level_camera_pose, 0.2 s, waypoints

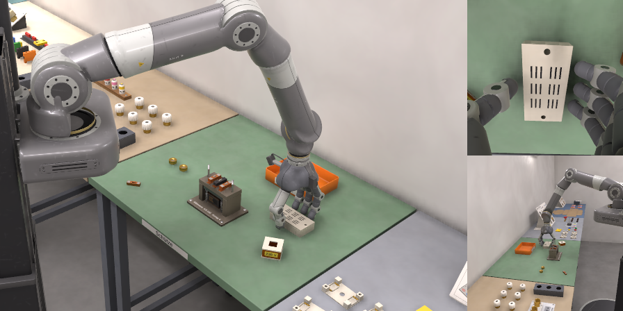R 210 1090 1488, 1 100 0, 73 -1 68, 75, tips 0 -49 176, 30 46 178, 0 49 178, -30 45 178. Base. Camera 1123, 2 52 85, 100 -4 0
R552772622501600500573499568075t500500500i500500500m500500500r500500500 B500500500

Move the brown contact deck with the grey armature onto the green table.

R552764622501600500573499568072t500501500m500498500
